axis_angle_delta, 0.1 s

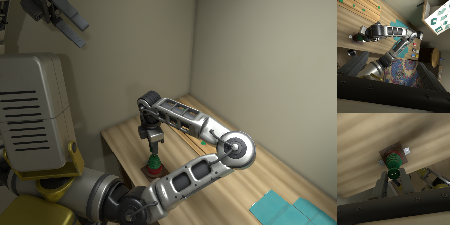R 296 -174 151, 0 0 -100, -77 -64 0, 27. L 226 -44 581, 1 -71 -70, -54 -60 59, 110. Base. Camera -180 -378 754, 73 22 -64, 29 -96 0

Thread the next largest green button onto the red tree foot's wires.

right position: 0.0 0.0 -0.8; gripper: 2.1
